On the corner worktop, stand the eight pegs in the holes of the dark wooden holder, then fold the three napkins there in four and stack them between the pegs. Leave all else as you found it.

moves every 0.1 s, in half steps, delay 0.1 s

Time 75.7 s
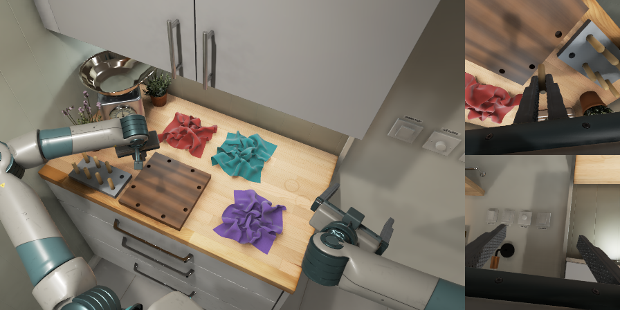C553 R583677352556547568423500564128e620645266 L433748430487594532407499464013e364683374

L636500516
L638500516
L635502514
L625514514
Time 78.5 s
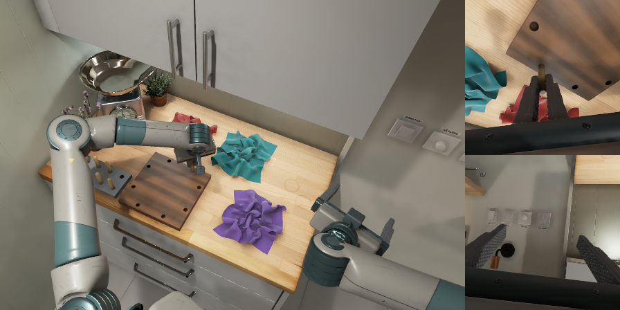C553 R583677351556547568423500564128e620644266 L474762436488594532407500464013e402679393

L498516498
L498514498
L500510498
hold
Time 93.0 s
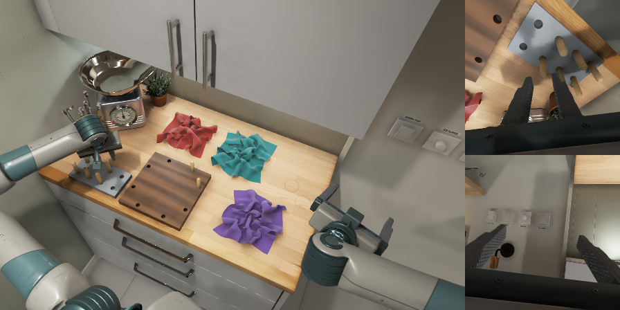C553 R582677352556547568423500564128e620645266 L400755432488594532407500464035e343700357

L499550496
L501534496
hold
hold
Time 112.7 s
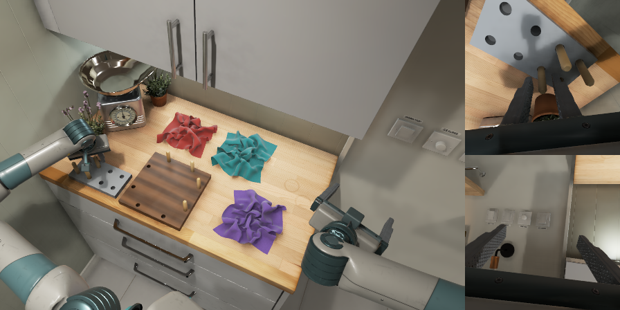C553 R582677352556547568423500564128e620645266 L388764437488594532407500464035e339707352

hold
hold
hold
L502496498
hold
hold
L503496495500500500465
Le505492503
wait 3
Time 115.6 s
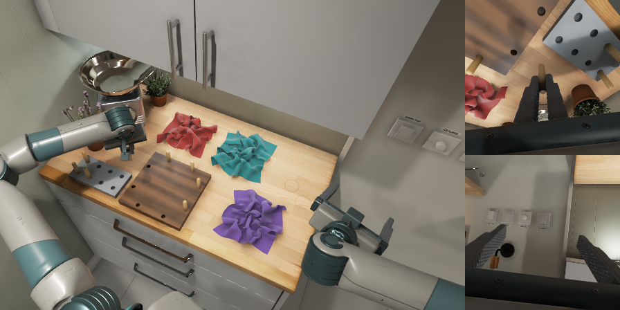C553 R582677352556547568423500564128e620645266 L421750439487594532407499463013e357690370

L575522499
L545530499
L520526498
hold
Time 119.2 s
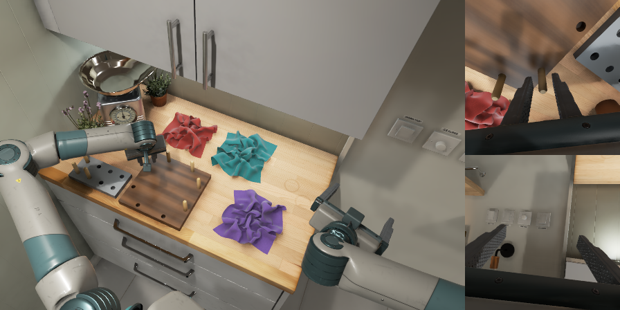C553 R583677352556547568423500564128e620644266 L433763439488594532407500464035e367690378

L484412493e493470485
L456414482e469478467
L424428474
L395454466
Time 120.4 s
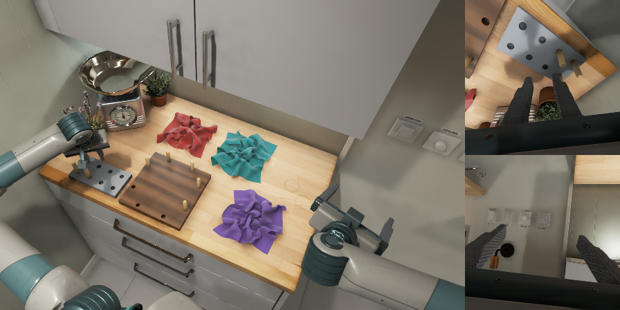C553 R582677352556547568423500564128e620645266 L391747427489594532407501464035e339704351

L452558483
L476564491
L491562494
L497554496
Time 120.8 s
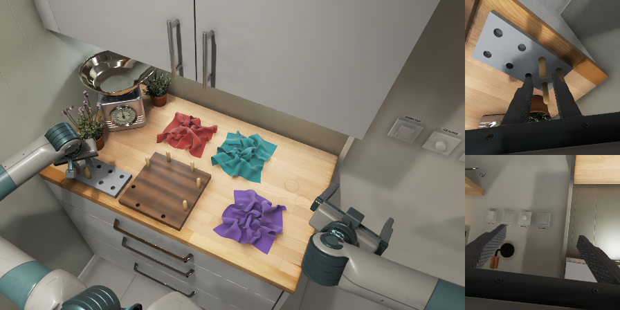C553 R582677352556547568423500564128e620645266 L383756425488594532407500464035e334712344

L499546496
L502530498
L502516498
hold
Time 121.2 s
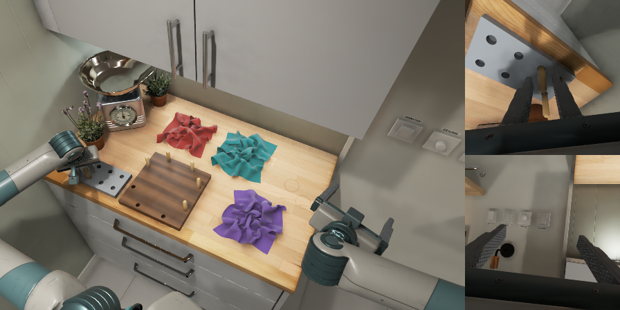C553 R582677352556547568423500564128e620645266 L383764425488594532407500464035e334714342

hold
hold
hold
L499496496500500500465
hold
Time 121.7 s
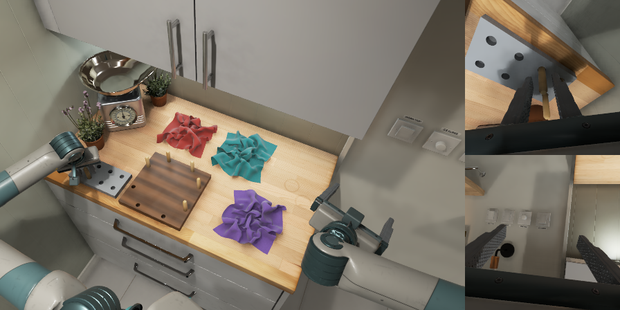C553 R582677352556547568423500564128e620645266 L383764425488594532407500464035e333714342

hold
hold
L502498498
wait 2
L502480498
L502464498500498500500
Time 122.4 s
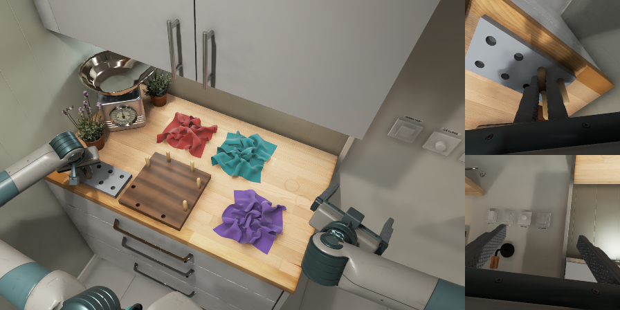C553 R582677352556547568423500564128e620645266 L383764425488594532407500464013e333714342

L503442495
L511432492
L539434478
L570444464
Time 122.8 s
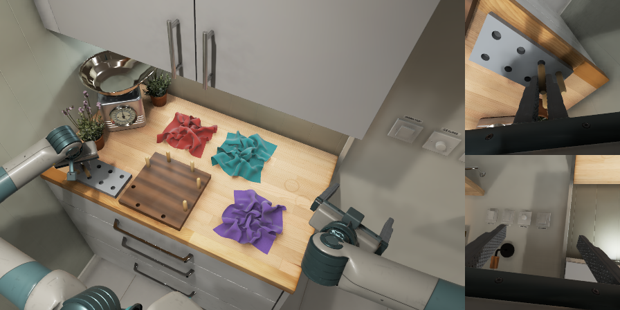C553 R582677352556547568423500564128e620645266 L383756424488594532407500463013e334713343

L600462448
L618480438e532446547
L627490432
L631496431
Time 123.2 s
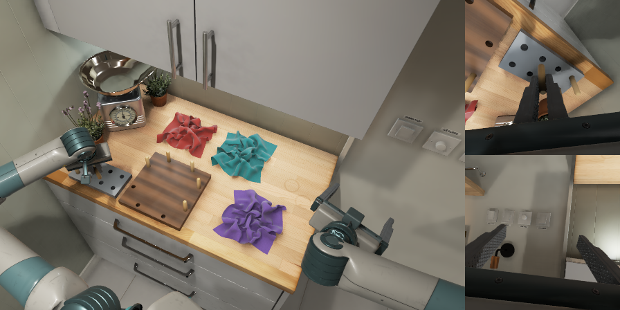C553 R583677352556547568423500564128e620645266 L398751417487594532407500463013e337707349

L631498429
L633500429e570420574
L633500429e582414578
L635498429e595410581
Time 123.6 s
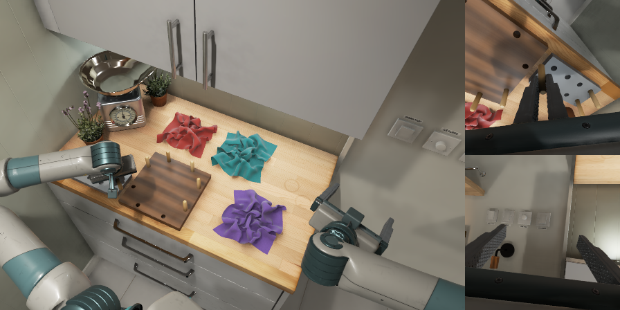C553 R582677352556547568423500564128e620644266 L419750406487594532407500463013e345696359

L633498429e610412582
L633500429e624416582
L627502432e631420576
L616508438e629434566
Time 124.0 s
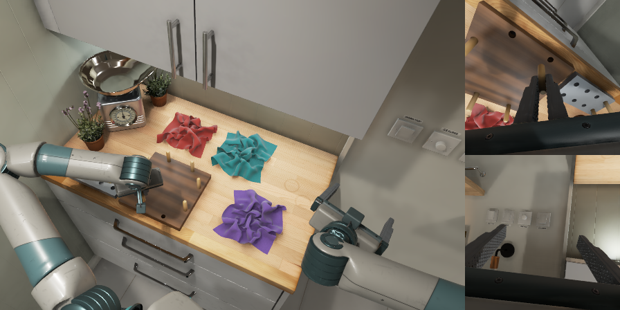C553 R583677352556547568423500564128e620644266 L439750396487594532407499463013e361682372

L587520454
L555534469
L525532483
L509520492
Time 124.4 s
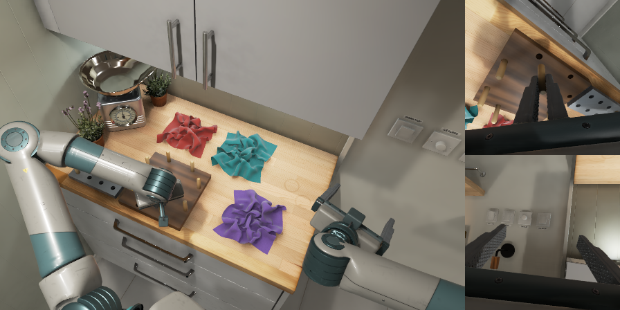C553 R583677352556547568423500564128e620645266 L453754389487594532407499463013e379673381

hold
hold
hold
L501510496
L501522494502502502500
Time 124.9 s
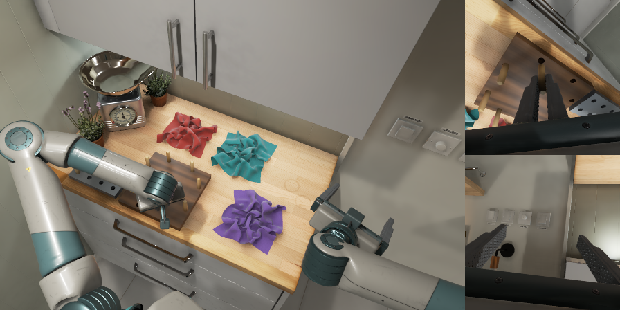C553 R583677352556547568423500564128e620645266 L453756388487594531407500463013e380674382

L501526494
L499520496
L500514498
L500510498
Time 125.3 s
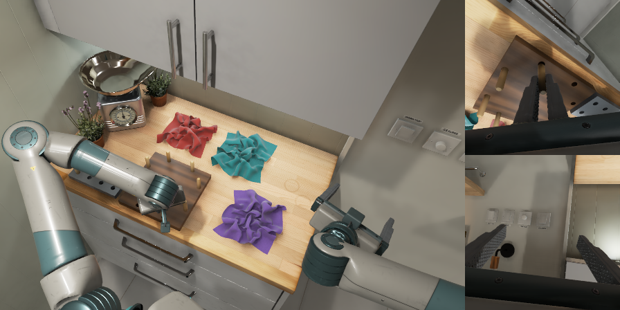C553 R583677352556547568423500564128e620645266 L454759388487594532407500464013e382676383

L500512498
L500514498
L500516498
L500516498
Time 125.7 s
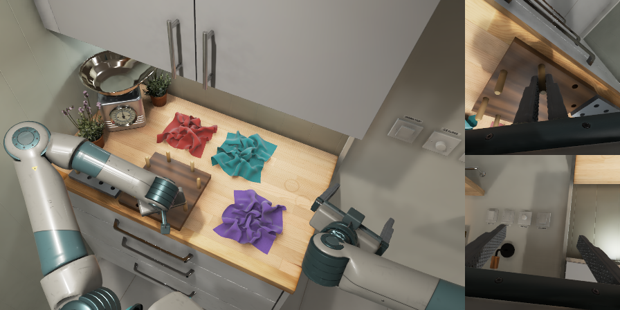C553 R583677352556547568423500564128e620645266 L453761388487594532407499464013e382677384

L500514498
L500512498
hold
L500504498
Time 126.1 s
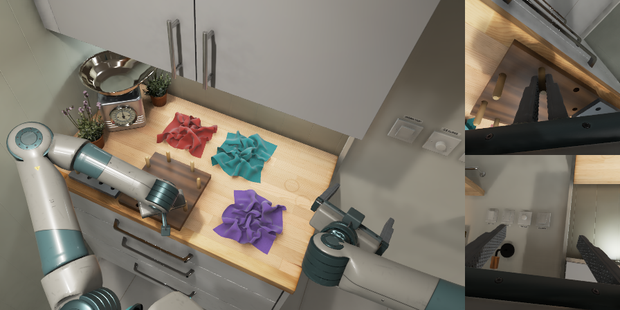C553 R583677352556547568423500564128e620645266 L453764388487594532407500464013e382679385

hold
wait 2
L500500498500500500522
L500498498
hold
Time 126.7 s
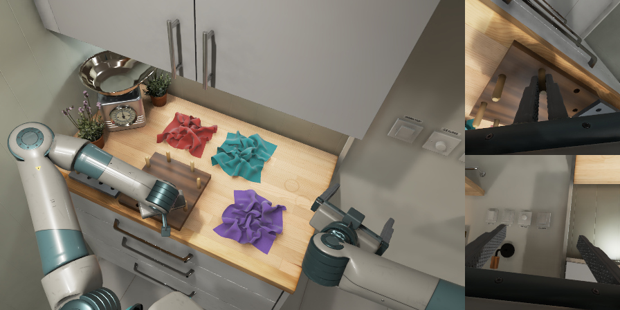C553 R583677352556547568423500564128e620645266 L453764388487594532407500464017e383679385

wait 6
L500500498
hold
hold
hold
L500478498e495482493
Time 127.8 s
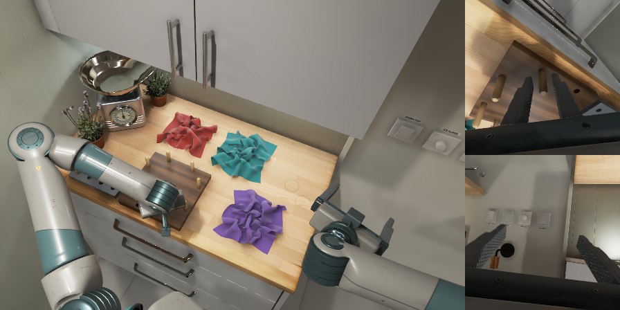C553 R583677352556547568423500564128e620645266 L453765388487594532407500464035e383679385

L498454498500500498500
L493422504
L482406510
L453414530
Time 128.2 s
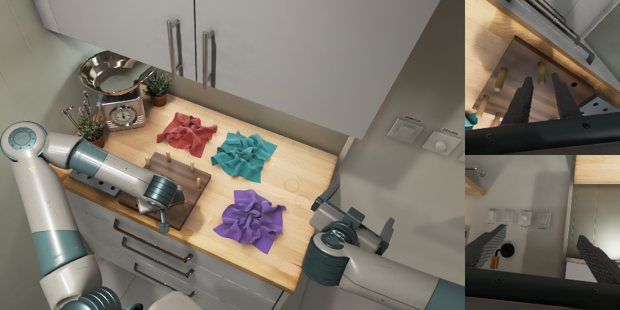C553 R583677352556547568423500564128e620644266 L453757388488594532407500464035e381676383

L422434550e403520442
L399462569e388548436
L385482578e389564434
L381494580500500500500e400572436
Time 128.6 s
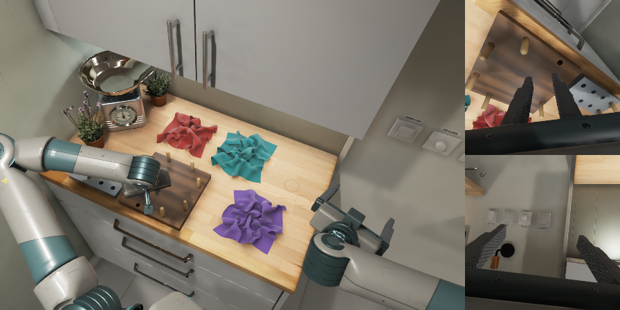C553 R583677352556547568423500564128e620645266 L442747396488594532407501464035e367677374

L379498581e410576438
L379498581e425570441
L379500581e436566445
L379500581e447556449
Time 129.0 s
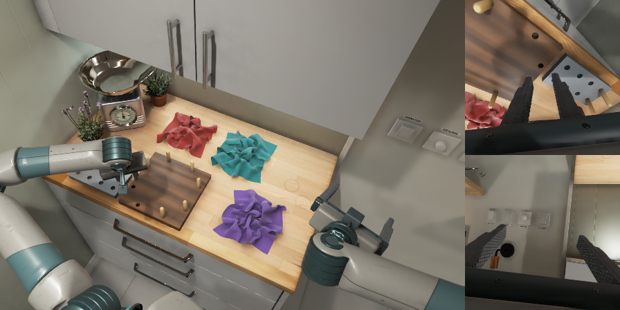C553 R582677352556547568423500564128e620644266 L423747410489594531407501464035e351689364

L379500581
L379498581
L380498583
L380498583
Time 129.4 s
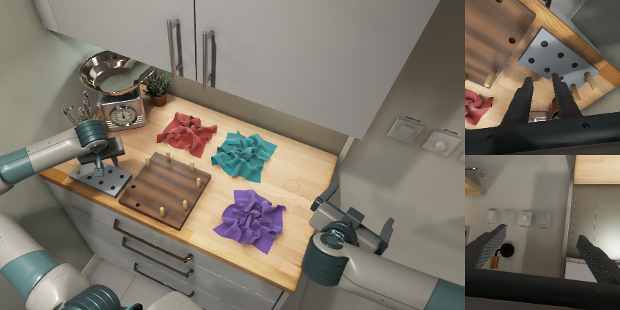C553 R582677352556547568423500564128e620645266 L404747423489594531407501464035e343698356

L382500582
L387504577
L396514571
L419536555
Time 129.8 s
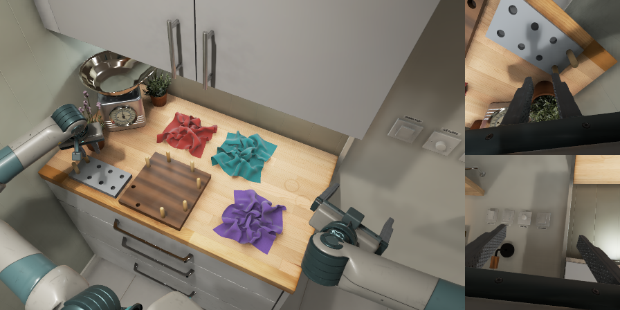C553 R582677352556547568423500564128e620645266 L386748436489594531407501464035e339703352

L446554537
L471566520
L487564509
L498558500
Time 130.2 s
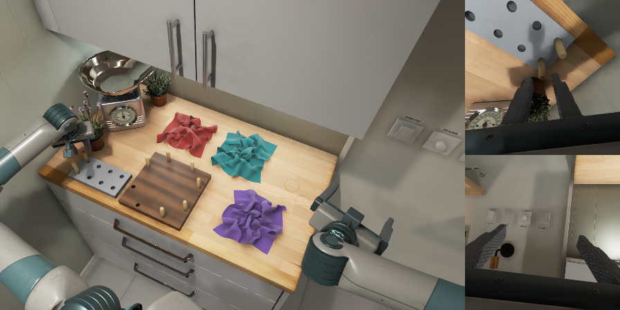C553 R582677352556547568423500564128e620645266 L377756442489594531407501464035e338706351

L502550498
L502534498
hold
L502504498500500500500
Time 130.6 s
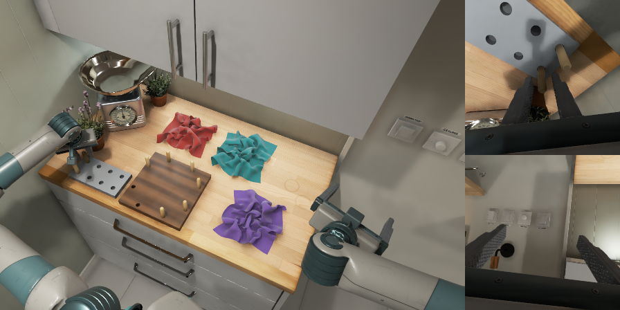C553 R582677352556547568423500564128e620645266 L376764442488594532407500464035e338708350

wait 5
L504496497
hold
hold
hold
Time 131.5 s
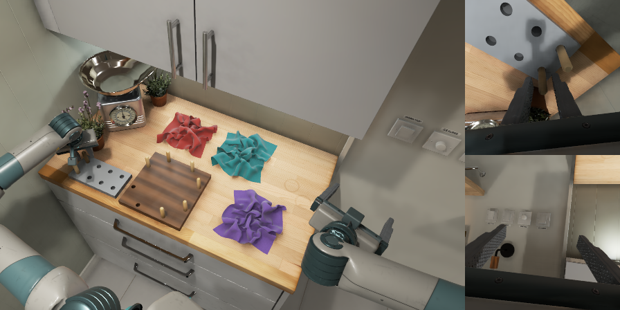C553 R582677352556547568423500564128e620645266 L377765442488594532407500464035e338708350

hold
L500496498500500500465
L499494496
L499494496502500502500
hold
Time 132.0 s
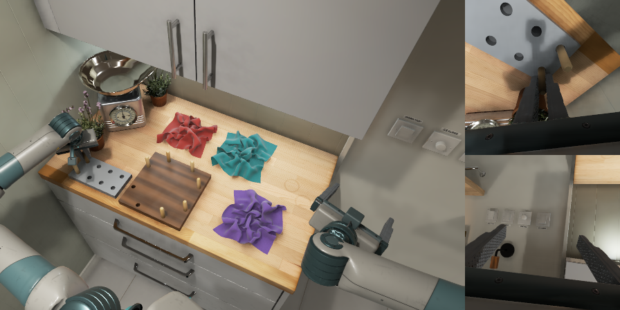C553 R582677352556547568423500564128e620645266 L377764442488594532407500464013e338708350

hold
hold
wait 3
L502482498
L502466498498498500500
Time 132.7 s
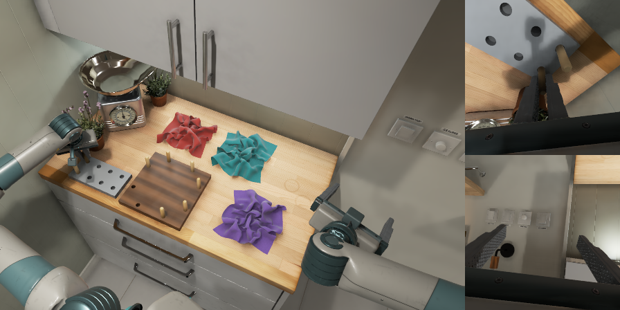C553 R582677352556547568423500564128e620645266 L376764442488594532407500464013e338709350

L504448497
L507440493
L524436479
L543440461500500500500e507478505
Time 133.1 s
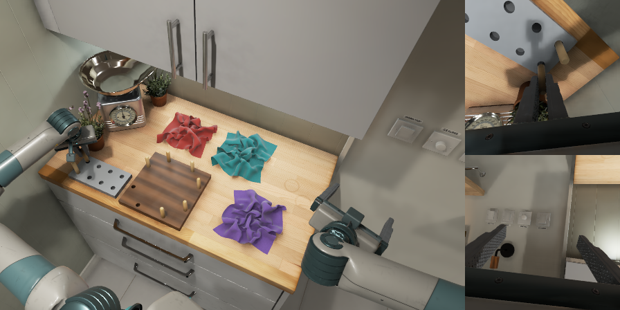C553 R582677352556547568423500564128e620645266 L377758442487594532407500463013e338707351

L570454441
L588472428
L600488417
L603496414
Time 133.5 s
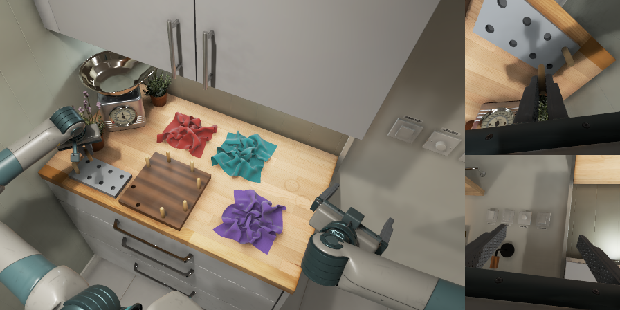C553 R582677352556547568423500564128e620645266 L386751435487594532407500463013e339705351

L605498412
L607498412
L607500412e527462533
L607500412e534450538
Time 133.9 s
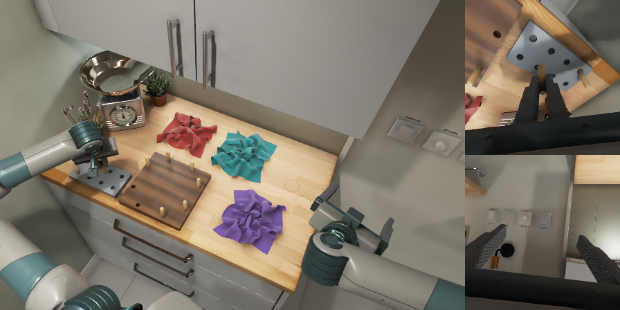C553 R582677352556547568423500564128e620645266 L402750422487594532407500463013e341702354

L607498412e541448545
L605500412e550442549
L600502417
L589510425
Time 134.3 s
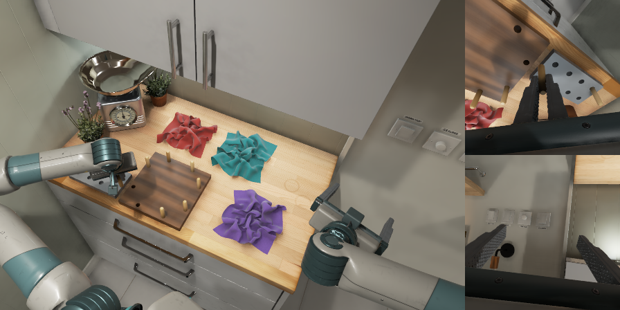C553 R583677352556547568423500564128e620645266 L418750408487594532407500463013e347694360

L565522445
L540534466
L519530482
hold
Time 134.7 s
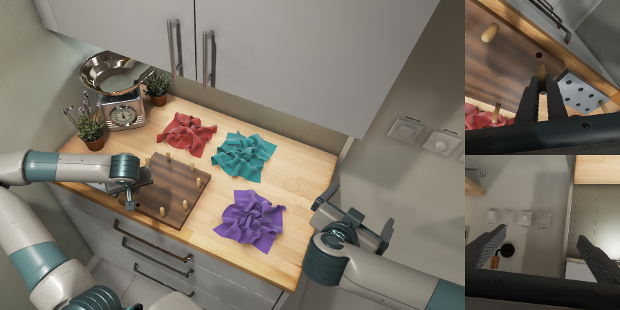C553 R583677352556547568423500564128e620645266 L430753399487594532407499463013e354688367

hold
hold
hold
L501510496
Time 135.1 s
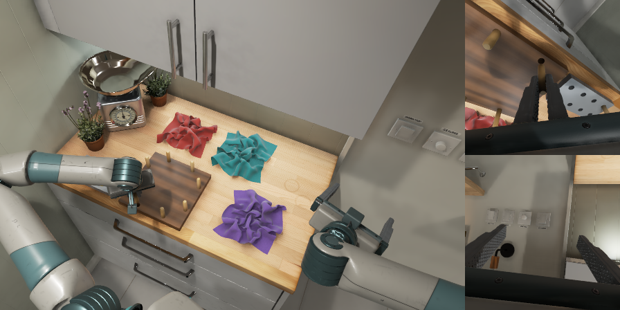C553 R583677352556547568423500564128e620645266 L431755398488594531407500463013e355689368

L501522496502502500500
L499526494
L499520496
L500514498
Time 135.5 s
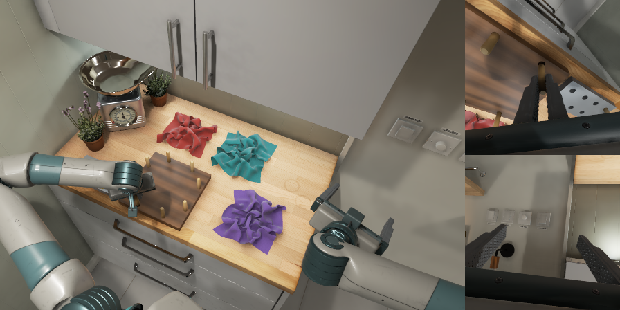C553 R583677352556547568423500564128e620645266 L431759398488594532407500464013e355690368

L502510498
L502512498
L502512498
L500514498
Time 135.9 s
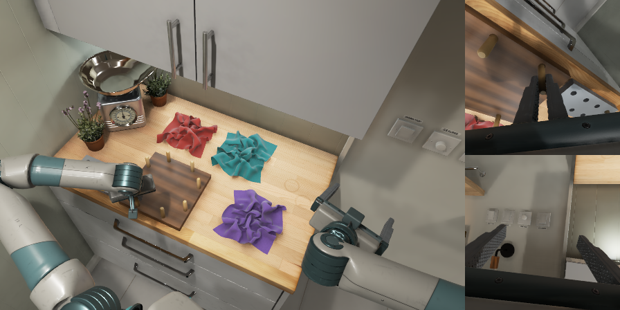C553 R583677352556547568423500564128e620645266 L431761398488594532407500464013e355691368

L502516498
L502514498
L501514496
hold
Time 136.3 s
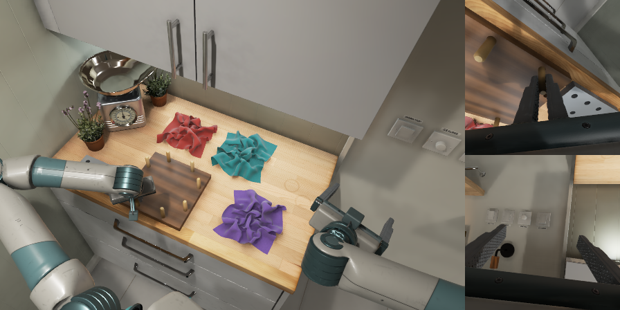C553 R582677352556547568423500564128e620645266 L431763398488594532407500464013e355692369

hold
L502500498
Le504494501
hold
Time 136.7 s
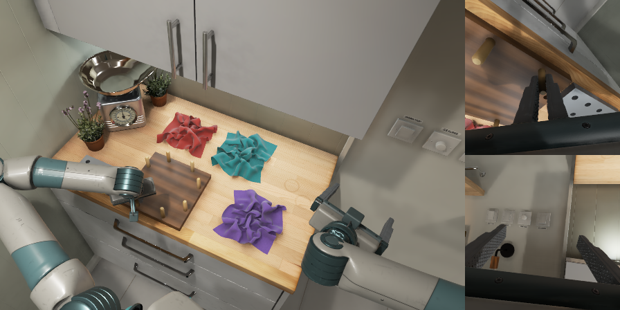C553 R582677352556547568423500564128e620645266 L430765398488594532407500464013e355692369

hold
hold
hold
L502496498500500500522
hold
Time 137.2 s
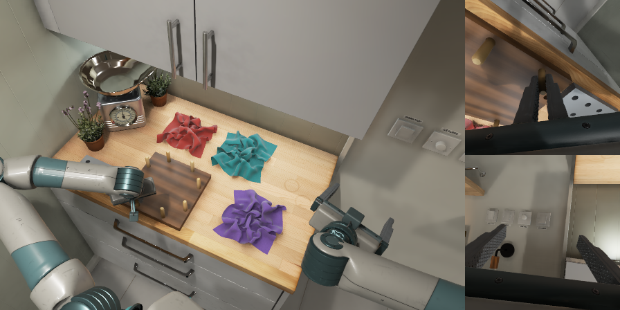C553 R582677352556547568423500564128e620645266 L431765398488594532407500464013e355692369

hold
hold
hold
hold
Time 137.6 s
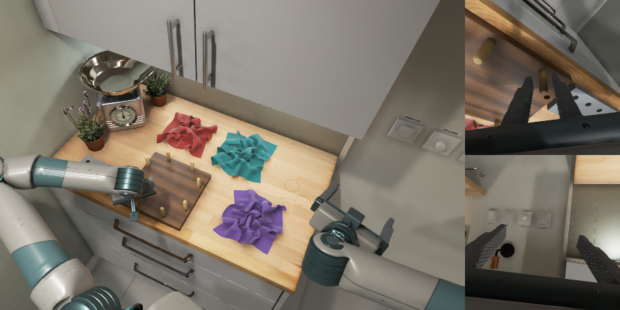C553 R583677352556547568423500564128e620645266 L431764398488594532407500464035e355692369

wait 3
L499498496
hold
hold
L500498498
hold
hold
L500480498
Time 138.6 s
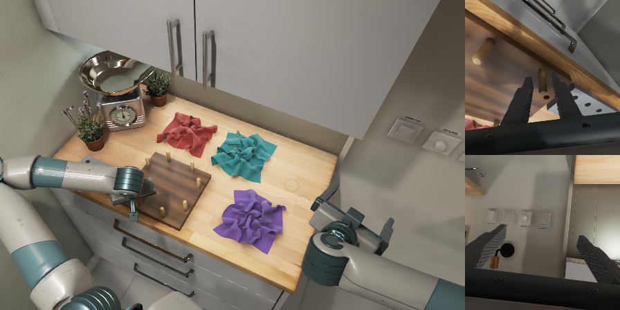C553 R583677352556547568423500564128e620645266 L431764398488594532407500464035e355692369

L500456498
L494426501
L483408505
L455414521e466496462
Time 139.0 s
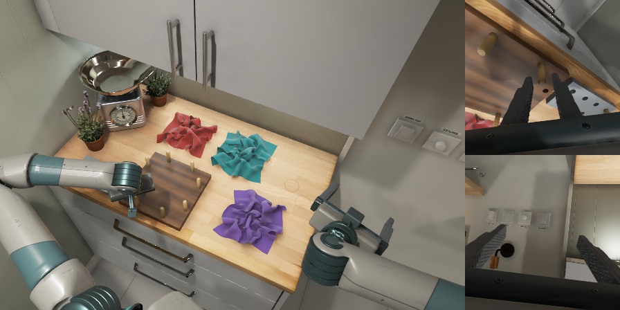C553 R583677352556547568423500564128e620645266 L430758398488594532407500464035e354690368

L424430537e449522447
L396458551e436546435
L381480558e436566433
L376492563
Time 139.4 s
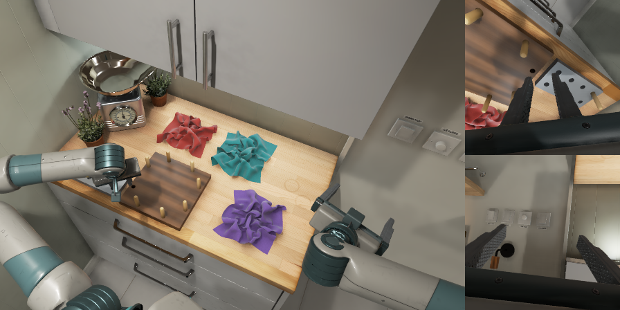C553 R583677352556547568423500564128e620644266 L419747404488594532407500464035e347692360

L376498563
L376498563
L376498563
L374498563
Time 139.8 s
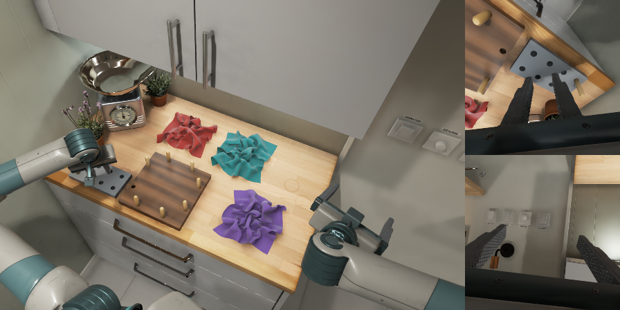C553 R582677352556547568423500564128e620645266 L399747415489594532407501464035e338704350

L376500563
L381508560
L394518553
L420538540
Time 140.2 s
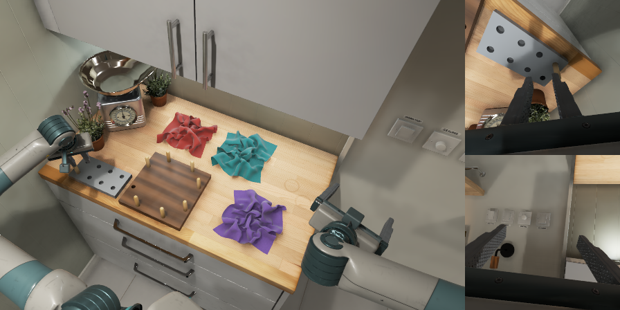C553 R582677352556547568423500564128e620645266 L380748425489594532407501464035e335711344

L448556526
L472564514
L489564504
L496558501
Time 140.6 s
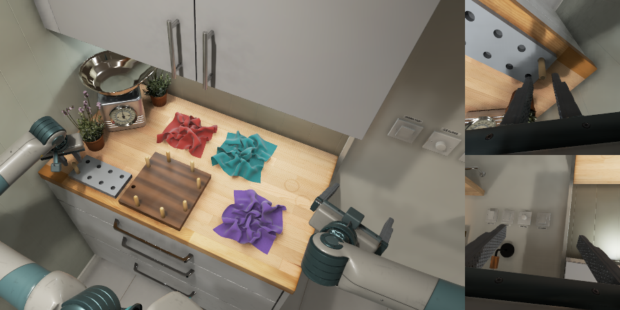C553 R582677352556547568423500564128e620645266 L371756430488594532407500464035e333714341

L500548498
L502534498
hold
hold
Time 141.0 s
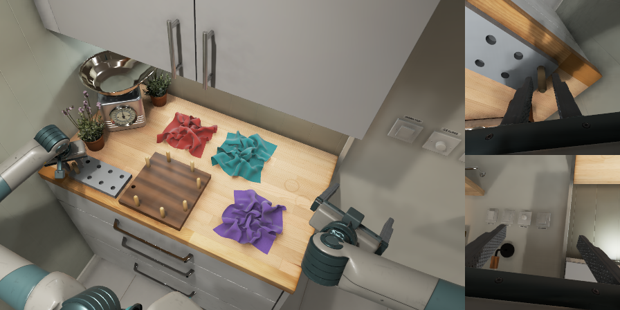C553 R582677352556547568423500564128e620645266 L371764430488594532407500464035e332716339

hold
hold
L502496498500498500465
L502494498
hold
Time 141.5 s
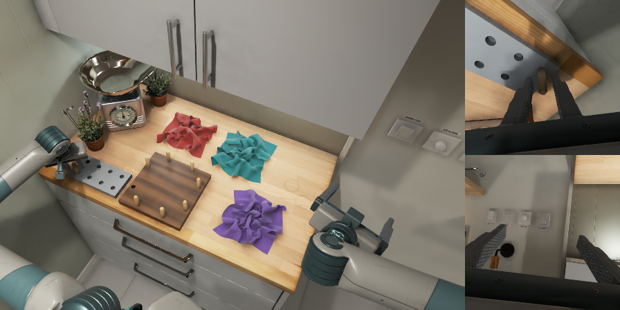C553 R582677352556547568423500564128e620645266 L371765430488594532407500464026e332716339

hold
hold
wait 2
L501482496500502498500
L501464496
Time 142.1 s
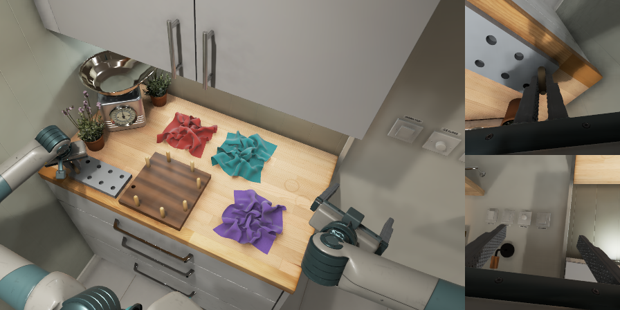C553 R582677352556547568423500564128e620645266 L371764430487594532407500463013e332716339

L503444495
L509434494
L537434489
L570442482
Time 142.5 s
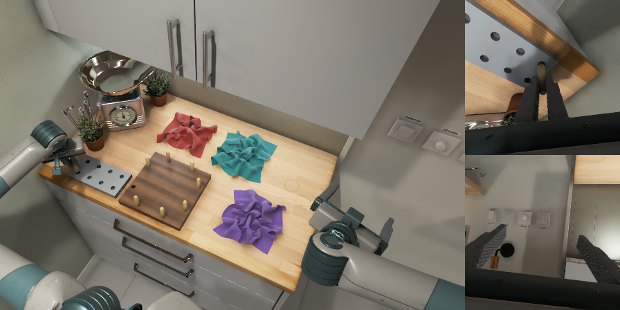C553 R582677352556547568423500564128e620645266 L371758429489594532407501464013e333715340

L602460472498500502500
L624476467
L635490461e535442556
L639496460e540434559
